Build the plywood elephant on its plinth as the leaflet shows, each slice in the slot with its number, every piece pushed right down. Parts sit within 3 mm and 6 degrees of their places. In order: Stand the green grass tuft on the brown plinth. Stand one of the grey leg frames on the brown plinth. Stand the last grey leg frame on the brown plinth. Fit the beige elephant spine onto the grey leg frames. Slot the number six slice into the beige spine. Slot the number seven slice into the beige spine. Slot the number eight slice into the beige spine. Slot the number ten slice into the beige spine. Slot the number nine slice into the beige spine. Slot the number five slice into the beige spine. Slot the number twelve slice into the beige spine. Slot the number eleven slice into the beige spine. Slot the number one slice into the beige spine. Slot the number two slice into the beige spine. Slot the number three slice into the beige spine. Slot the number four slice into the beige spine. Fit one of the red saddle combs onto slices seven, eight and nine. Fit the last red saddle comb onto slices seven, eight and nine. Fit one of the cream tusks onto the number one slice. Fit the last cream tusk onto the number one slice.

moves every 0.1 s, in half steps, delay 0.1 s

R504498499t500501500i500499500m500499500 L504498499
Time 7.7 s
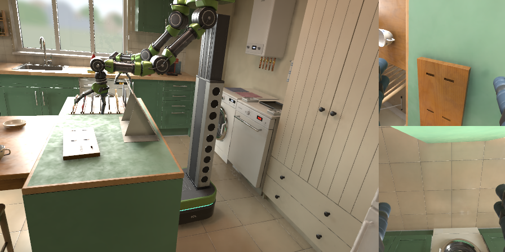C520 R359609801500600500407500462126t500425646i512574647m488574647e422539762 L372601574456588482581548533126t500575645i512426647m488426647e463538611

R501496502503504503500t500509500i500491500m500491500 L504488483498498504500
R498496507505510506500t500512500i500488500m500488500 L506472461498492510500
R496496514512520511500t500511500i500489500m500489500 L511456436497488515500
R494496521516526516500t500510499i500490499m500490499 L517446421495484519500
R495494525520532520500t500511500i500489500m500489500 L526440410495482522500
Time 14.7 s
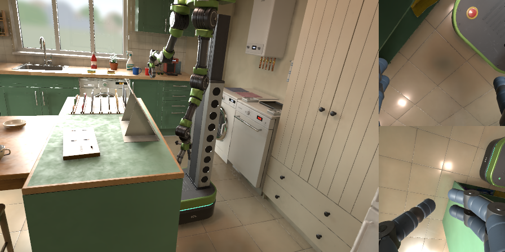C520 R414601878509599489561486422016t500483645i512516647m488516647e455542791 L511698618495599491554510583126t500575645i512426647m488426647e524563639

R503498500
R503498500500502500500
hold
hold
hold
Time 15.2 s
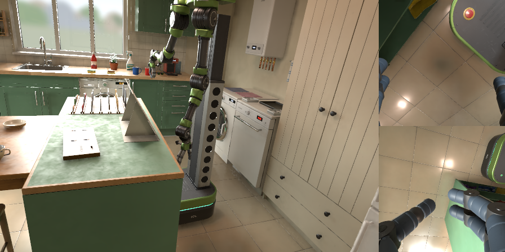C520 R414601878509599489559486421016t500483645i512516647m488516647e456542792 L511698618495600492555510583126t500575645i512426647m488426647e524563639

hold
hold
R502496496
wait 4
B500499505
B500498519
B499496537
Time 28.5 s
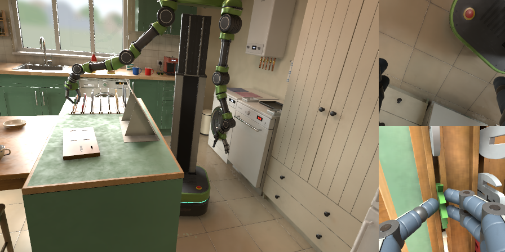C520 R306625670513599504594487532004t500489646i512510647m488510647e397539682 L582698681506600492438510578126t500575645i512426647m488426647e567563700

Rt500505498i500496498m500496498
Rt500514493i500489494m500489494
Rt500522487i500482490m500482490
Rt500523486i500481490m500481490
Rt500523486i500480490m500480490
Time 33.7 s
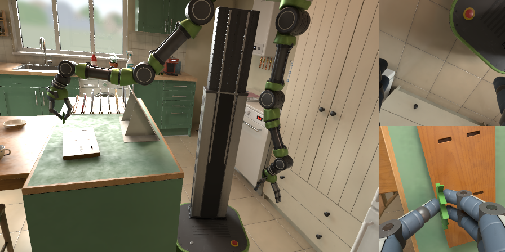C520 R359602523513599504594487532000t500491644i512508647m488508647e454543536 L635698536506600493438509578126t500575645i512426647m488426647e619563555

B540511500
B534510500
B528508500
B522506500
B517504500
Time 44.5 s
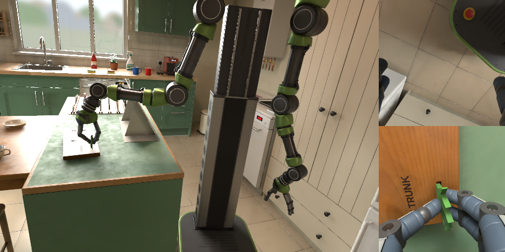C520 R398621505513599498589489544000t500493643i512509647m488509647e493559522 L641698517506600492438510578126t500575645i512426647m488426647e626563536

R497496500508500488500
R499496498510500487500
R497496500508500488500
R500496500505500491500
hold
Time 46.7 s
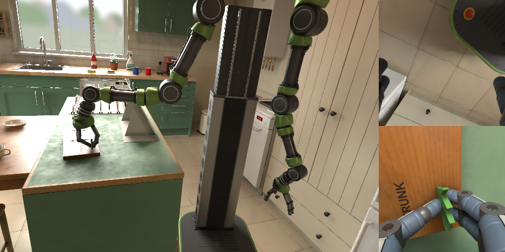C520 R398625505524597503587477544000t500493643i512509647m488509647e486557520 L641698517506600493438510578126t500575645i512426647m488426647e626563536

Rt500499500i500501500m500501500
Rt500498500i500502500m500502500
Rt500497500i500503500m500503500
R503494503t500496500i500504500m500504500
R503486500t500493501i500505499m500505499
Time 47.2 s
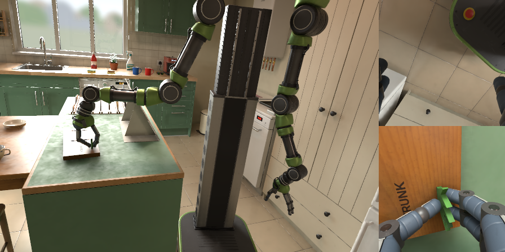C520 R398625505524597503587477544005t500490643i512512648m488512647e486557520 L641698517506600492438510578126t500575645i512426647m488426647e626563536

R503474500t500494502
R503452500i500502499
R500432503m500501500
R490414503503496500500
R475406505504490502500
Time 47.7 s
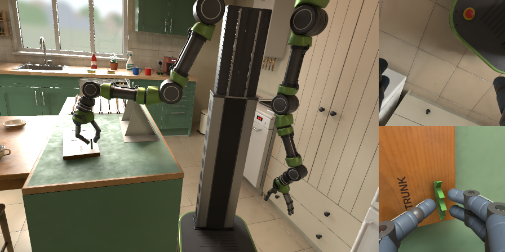C520 R398617505523597504587478544016t500483645i512516647m488516646e486557520 L641698517506600493438510578126t500575645i512426647m488426647e626563536

R451414507505478506500
R427428512508470509500
R411440515510462512500
R402442517510460515500
R400442518510458515500
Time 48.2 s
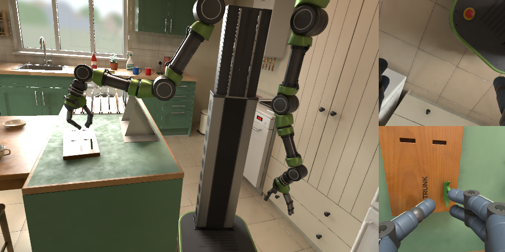C520 R385601507516598513578479559016t500483645i512516647m488516647e473551519 L641698517506600492438510578126t500575645i512426647m488426647e626563536

R400442518509458516500
R402442520507458518500
R402442520505458519500
R406446519505462519500
R415450517504464517500
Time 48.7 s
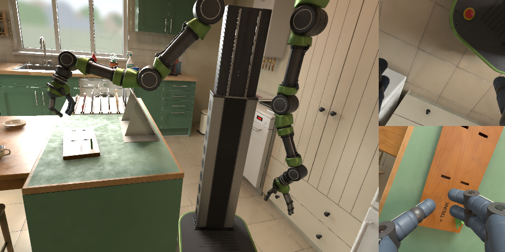C520 R361588512498598521557484580016t500483645i512516647m488516647e458541520 L641698517506600492438510578126t500575645i512426647m488426647e626563536

R433460514503472513500
R452470511501478510500
R474482506
hold
R498496501
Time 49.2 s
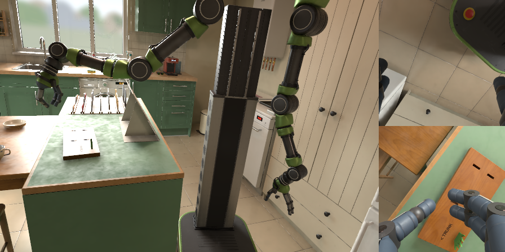C520 R350582514488597521546486588016t500483645i512516647m488516647e451534521 L641698517506600492438510578126t500575645i512426647m488426647e626563536

R501496502501500502500
hold
hold
hold
B498499495
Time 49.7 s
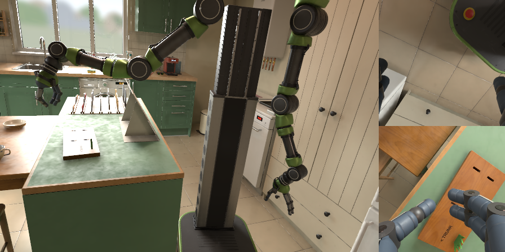C520 R350582514488597522546486588016t500483645i512516647m488516647e451534521 L641698517506600492438510578126t500575645i512426647m488426647e626563536

B492498481
B484496462
B477494448
B475493444
B477494450
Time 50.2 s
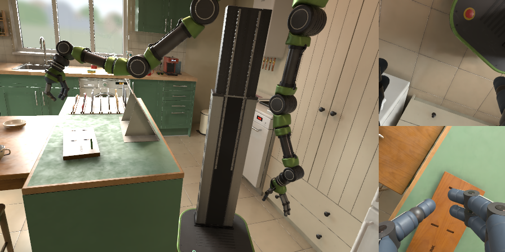C520 R345582551491597524557486581016t500483645i512516647m488516647e446534545 L634698516505600492449510585126t500575645i512426647m488426647e621563537

B484496464
B493498482
B495497484
B490494471
B482491453
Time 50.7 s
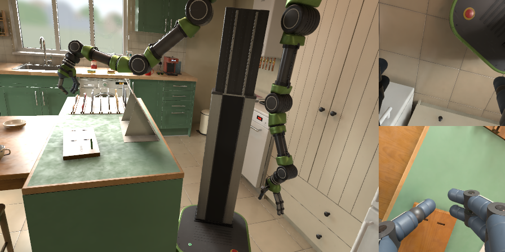C520 R345581578493597525565486575016t500483645i512516647m488516647e444535564 L629699515504600492457509590126t500575645i512426647m488426647e618563537

B478489444
B477488446
B482490457
B490495476
R507490481 B495497485
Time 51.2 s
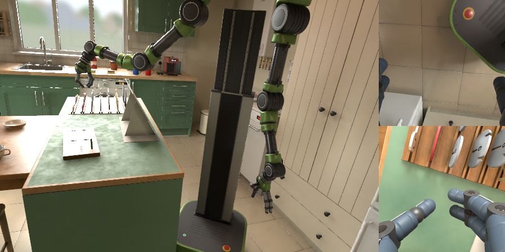C520 R346583629497597524576486564016t500483645i512516647m488516647e443535594 L616698519503599490472511596126t500575645i512426647m488426647e610563540

B493495478
B487490460
B481486446
B479484443
B481486451
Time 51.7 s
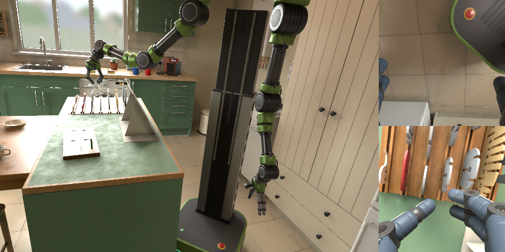C520 R354582664501597526584486552016t500483645i512516647m488516647e445534619 L606698518501600491486509599126t500575645i512426647m488426647e603563543

B488491468
B494495484
B496495483
B492490467
B487485450
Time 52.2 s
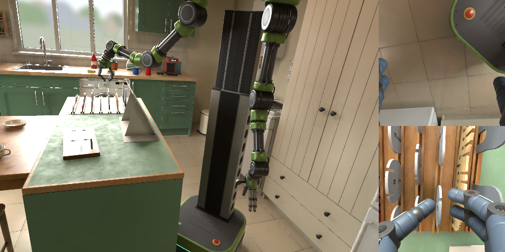C520 R363581688503597526589486544016t500483645i512516647m488516647e448535636 L599699519500600491496509600126t500575645i512426647m488426647e597563544

R495510519497500500500 B484481444
B484482448
B488486460
R504494492 B494493480
hold
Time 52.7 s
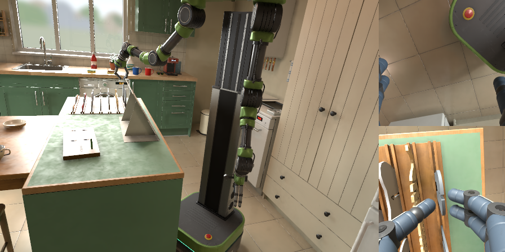C520 R377584733507597523595486530016t500483645i512516647m488516647e454535663 L585697527499599489511511599126t500575645i512426647m488426647e587563549

hold
hold
hold
hold
hold
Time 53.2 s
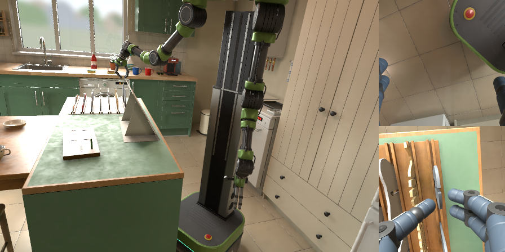C520 R377582728507597524594486530016t500483645i512516647m488516647e454534663 L585698525499600491511509599126t500575645i512426647m488426647e588563549

hold
hold
hold
hold
hold
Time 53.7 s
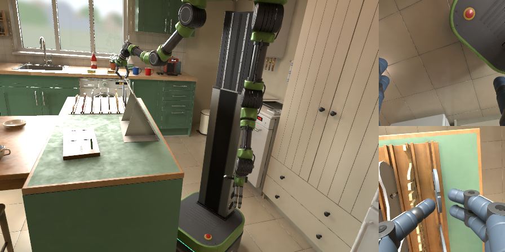C520 R377582728507597524594486530016t500483645i512516647m488516647e454535663 L585698525499600490511510599126t500575645i512426647m488426647e588563549

hold
R503520503
R505536503
R507548502
R504544502
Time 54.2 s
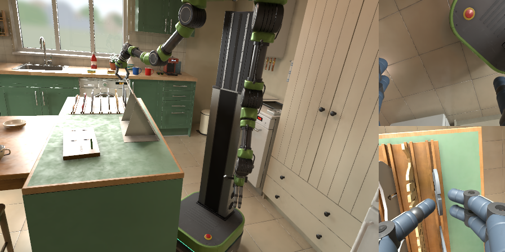C520 R378587729507597524594486530016t500483645i512516647m488516647e454535663 L585698525499600490511510599126t500575645i512426647m488426647e588563549

R503530500
R503516500 L502500499
hold
hold
hold
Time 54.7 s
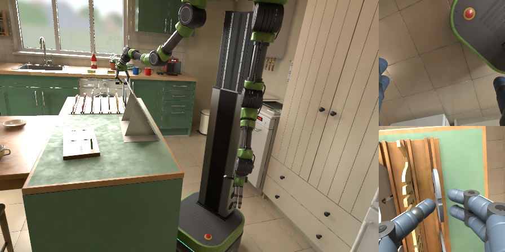C520 R378591730507597524594486530016t500483645i512516647m488516647e454535663 L585698525499600490511510599126t500575645i512426647m488426647e588563549

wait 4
R503496497
hold
hold
R502498499
hold
hold
R502500499500502500500
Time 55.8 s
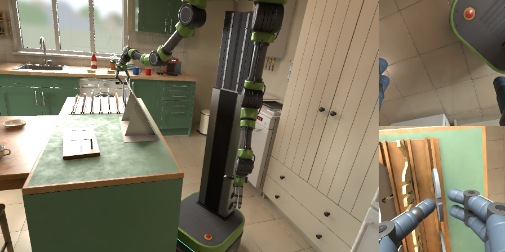C520 R378591729507597524594486530016t500483645i512516647m488516647e454535663 L585698525499600490511510599126t500575645i512426647m488426647e588563549

R502506499
R500522497
R502542499
R502560499
R503572500
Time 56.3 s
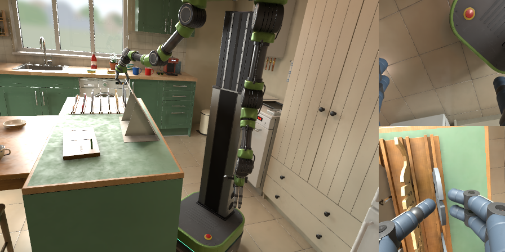C520 R377597729507597524595486529016t500483645i512516647m488516647e454534663 L585698525499600490511510599126t500575645i512426647m488426647e588563549

R503568500
R503554500
R503532497
hold
hold
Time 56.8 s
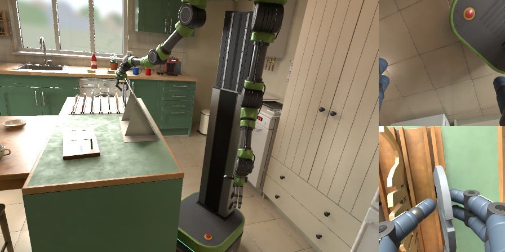C520 R377608729507597524595486529016t500483645i512516647m488516647e453533664 L585698525499600490511510599126t500575645i512426647m488426647e588563549

hold
hold
Rt500504500i500495500m500495500
hold
Ri500495500m500495500
Rt500504500i500495500m500495500
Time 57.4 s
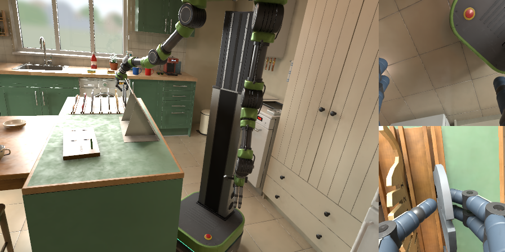C520 R378608729507597524595486529009t500486645i512512647m488513647e453533664 L585698525499600490511510599126t500575645i512426647m488426647e588563549

Rt500504500i500495500m500495500
Rt500504500i500495500m500495500
Rt500499500i500499500m500497500
Rt500508496i500493497m500493497
Rt500518491i500486493m500487493
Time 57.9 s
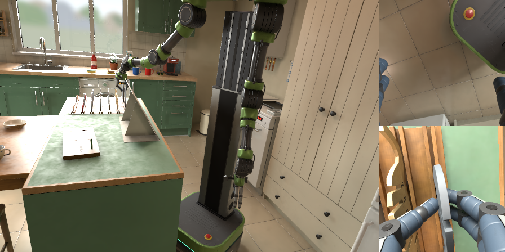C520 R378608729507597524595486529003t500488645i512508647m488508647e453533664 L585698525499600490511510599126t500575645i512426647m488426647e588563549

Rt500525486i500481490m500482490
R503496500t500523487
R503490500m500482491
R503484500i500481490
R502478499
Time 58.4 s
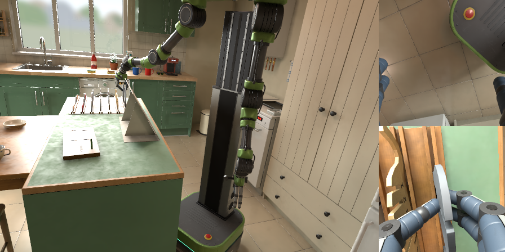C520 R378607729507597524595486529000t500491644i512508646m488508646e453533664 L585698525499600490511510599126t500575645i512426647m488426647e588563549

R500464494
R501444486498498501500
R502426465498492501500
R503418435500484500500
R505418407500478500500
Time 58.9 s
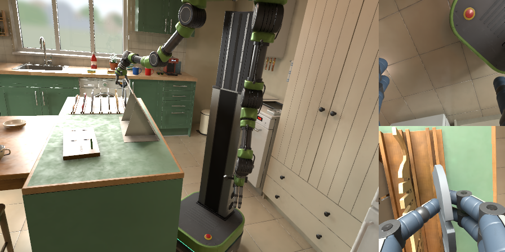C520 R377596724505597524594487533000t500491644i512508646m488508646e456538659 L585698525499600490511510599126t500575645i512426647m488426647e588563549

R505418391500476500500
R504424384500474500500
R505434378500472497500
R504452371500470497500
R503470364499468498500
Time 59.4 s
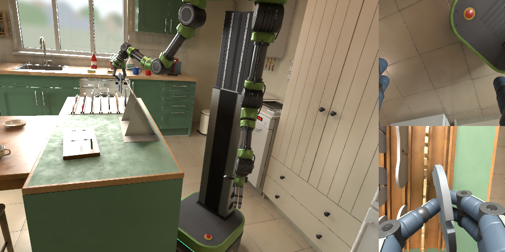C520 R378581700501597525585486550000t500491644i512508646m488508646e461547647 L585698525499600490511510599126t500575645i512426647m488426647e588563549

R504482361499466498500
R504488358499466498500
R504490358499466498500
R504494358499468498500
R505496360499468498500
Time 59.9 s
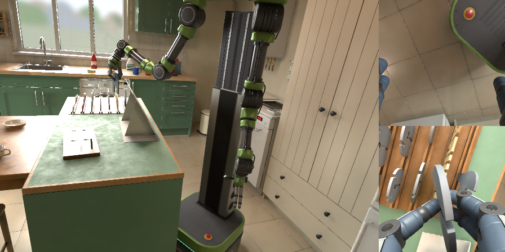C520 R378578670495597525571486569000t500491644i512508646m488508646e466553635 L585698525499600490511510599126t500575645i512426647m488426647e588563549

R505498360499468498500
R505498360500466500500
R505498360498466501500t500521489m500481490
R505498360498466501500
R504498361497468500500
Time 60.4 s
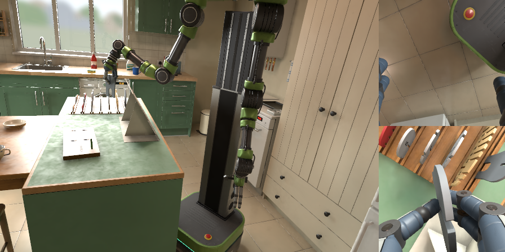C520 R378578641489597523552485584000t500491644i512508646m488508646e470557625 L585698525499600490511510599126t500575645i512426647m488426647e588563549

R505502360499468498500
R505510363499468498500
R505516363500468500500
R505520363498466501500
R505522363498466501500
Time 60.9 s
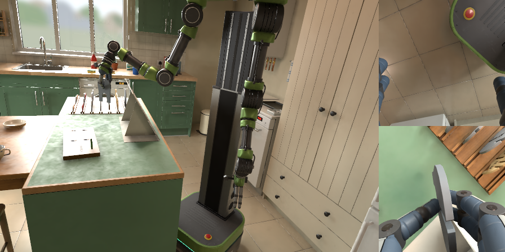C520 R378581611485597520530485594000t500491644i512508646m488508646e471557617 L585698525499600490511510599126t500575645i512426647m488426647e588563549

R505522363497466500500
R505522363497468500500
R505522363498468501500
R505522363498468501500
R505520363500468500500
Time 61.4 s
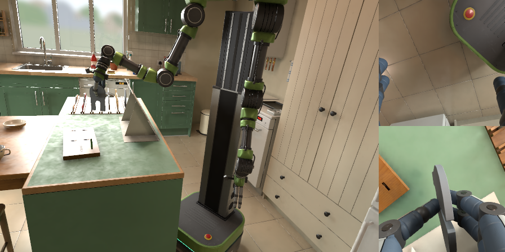C520 R378586582480597516507485599000t500491644i512508646m488508646e470557609 L585698525499600490511510599126t500575645i512426647m488426647e588563549

R503520364500468500500
R503520364498468501500
R503520364497466500500
R505522363497466500500
R505522363497466500500
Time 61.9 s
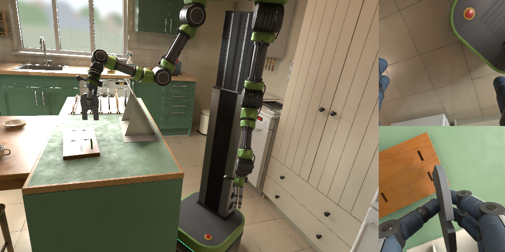C520 R378591552478597511483485597000t500491644i512508646m488508646e464553599 L585698525499600490511510599126t500575645i512426647m488426647e588563549

R503520364498468501500
R504522371498470501500
R504530384498472501500
R504538411498478501500
R502542443
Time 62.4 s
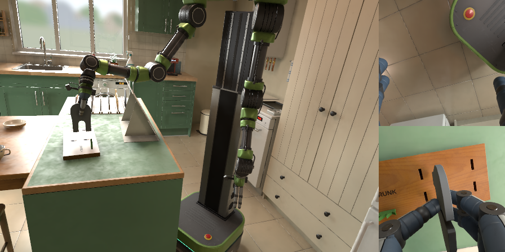C520 R378598526475597506463485592000t500491644i512508646m488508646e458545586 L585698525499600491511510599126t500575645i512426647m488426647e588563549

R502536475500494500500
R502522493
hold
hold
hold
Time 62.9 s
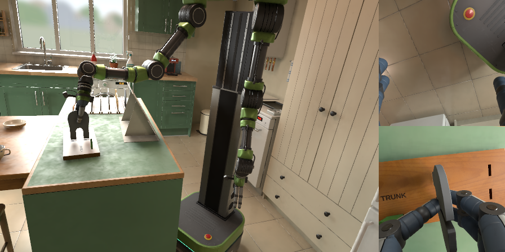C520 R378602522475597505460485591000t500491644i512508646m488508646e456544584 L585698525499600490511510599126t500575645i512426647m488426647e588563549

hold
hold
R503498503
Rt500520490i500480490
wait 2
R501506502
R501514502500498500500
R501520502
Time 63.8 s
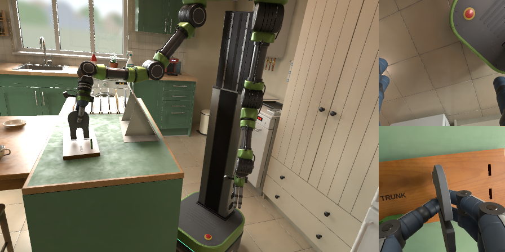C520 R378603522476597505460485591000t500491644i512508646m488508646e456544584 L585698525499600490511510599126t500575645i512426647m488426647e588563549

R503520500
R504518499503500503500
R505514496505500503500
R505510496
hold
